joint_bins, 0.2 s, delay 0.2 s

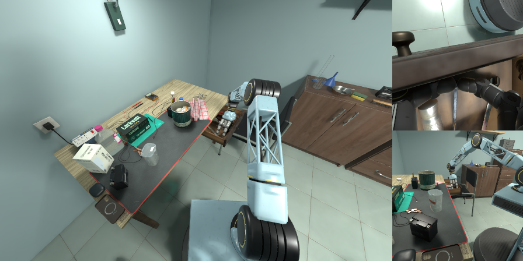R joints 7 62 6 70 -2 71 -140, 785 -35 660, -38 8 -92, -68 65 34, 1, tips 0 -15 158, 30 100 173, 0 9 160, -30 100 173. Torso joints 350. Base. Head 2 48. Camera 19 206 1500, 67 2 -74, 3 -100 0

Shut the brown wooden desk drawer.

128 129 128 128 128 128 128 0 128 128 128 128 128 128 128 128 128 128 128 128 128 128 128 128 128 128
